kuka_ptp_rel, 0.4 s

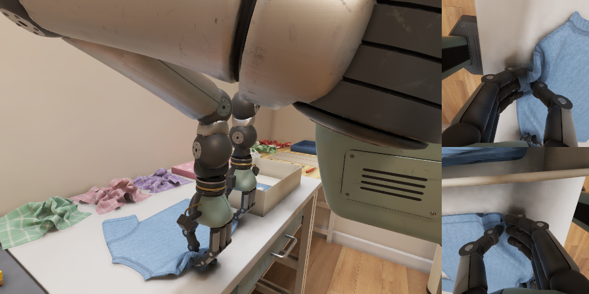R joints 110 27 -125 130 -60 -1 7, 376 -129 21, -1 -1 -100, -100 -1 1, 4, tips 0 -30 146, 23 -9 142, 0 -9 142, -23 -9 141. L joints 106 18 -118 133 -63 -4 21, 331 78 23, -1 0 -100, 100 0 -1, 6, tips 0 32 146, 23 9 141, 0 8 142, -23 9 141. Torso joints 649. Base. Camera 66 456 352, 54 -82 -19, -83 -55 5

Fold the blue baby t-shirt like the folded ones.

R: PTP_REL {A1 -0.14, A2 -0.05, A3 0.07, A4 0.73, A5 -0.08, A6 -0.46, A7 0.70}
R: GRIP(19.3)
R: SET_thumb({thumb_x 0.0, thumb_y -12.4, thumb_z 1.6})
R: SET_index({index_x 0.0, index_y 6.7, index_z 3.0})
R: SET_middle({middle_x 0.0, middle_y 5.6, middle_z 2.7})
R: SET_ring({ring_x 0.0, ring_y 6.6, ring_z 3.0})
L: PTP_REL {A1 -0.15, A2 -0.20, A3 0.07, A4 0.76, A5 -0.10, A6 -0.45, A7 0.89}
L: GRIP(19.4)
L: SET_thumb({thumb_x 0.0, thumb_y 11.5, thumb_z 1.2})
L: SET_index({index_x 0.0, index_y -5.3, index_z 2.6})
L: SET_middle({middle_x 0.0, middle_y -5.8, middle_z 2.5})
L: SET_ring({ring_x 0.0, ring_y -6.4, ring_z 3.0})
